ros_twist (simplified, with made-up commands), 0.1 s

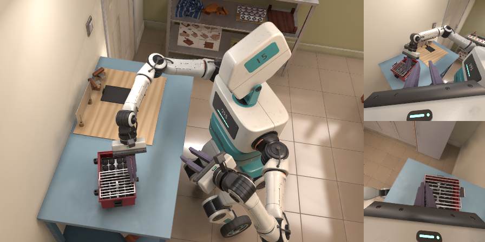R 570 65 167, 9 52 -85, 97 -24 -5, 3. L 409 189 444, 20 -85 -49, -91 -35 23, 30. Base. Camera 742 697 1434, -30 -52 -80, -91 40 8

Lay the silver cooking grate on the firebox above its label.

right_twist: {linear: {x: -0.002, y: -0.005, z: -0.041}, angular: {x: 0.00, y: 0.00, z: 0.00}}
right_gripper: {position: 0.000}
left_twist: {linear: {x: 0.000, y: 0.000, z: 0.000}, angular: {x: 0.00, y: 0.00, z: 0.00}}
left_gripper: {position: 0.030}
cmd_vel: {linear: {x: 0.000, y: 0.000}, angular: {z: 0.00}}
